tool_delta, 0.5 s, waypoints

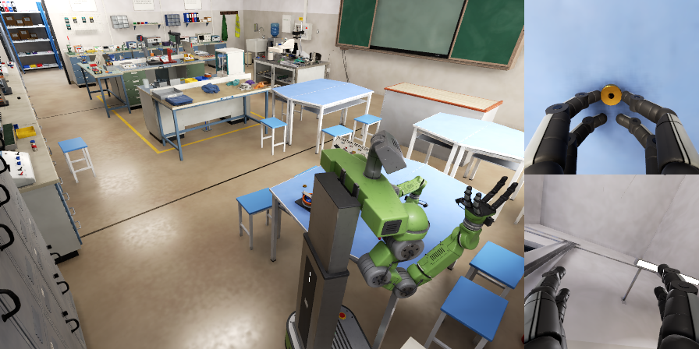R 772 540 818, -7 -99 -10, -96 9 -28, 126, tips 18 -74 147, 18 74 147, -18 74 147, -18 -74 147. L 965 1218 1511, 0 100 0, -71 0 -70, 25, tips 19 20 147, 18 -22 147, -18 -14 144, -18 15 144. Base. Camera 1233, 0 51 86, 100 0 0

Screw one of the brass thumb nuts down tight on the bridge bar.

R500500500t500500500i500500500m500500500r500500500 L465517462500500492485t500491497i500513496m500505499r500495499 B500500500
